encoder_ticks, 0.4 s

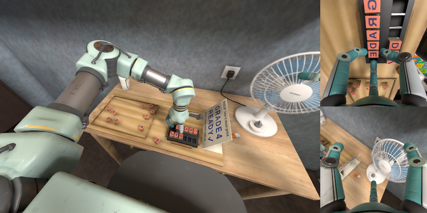R joints 49 73 0 135 -124 90 -77, 448 -315 388, 84 36 -41, 33 -93 -15, 142, tips 0 -82 147, 71 41 147, -71 41 147. L joints 99 17 -112 107 -111 81 -86, 440 34 45, 1 0 -100, -88 -48 -1, 30, tips 0 24 147, 21 -13 147, -18 -10 145. Torso joints 271. Base. Head 16 47. Camera 102 20 547, 66 19 -73, 28 -96 0
2604,2882,2043,3584,640,3077,1173,142,0,-82,147,71,41,147,-71,41,147,3174,2239,774,3266,783,2973,1068,30,0,24,147,21,-13,147,-18,-10,145,271,0,0,2048,2233,2579

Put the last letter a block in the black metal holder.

2604,2882,2043,3584,640,3077,1173,142,0,-82,147,71,41,147,-71,41,147,3182,2241,778,3266,791,2979,1064,33,0,25,147,21,-13,147,-22,-12,146,271,0,0,2048,2233,2579
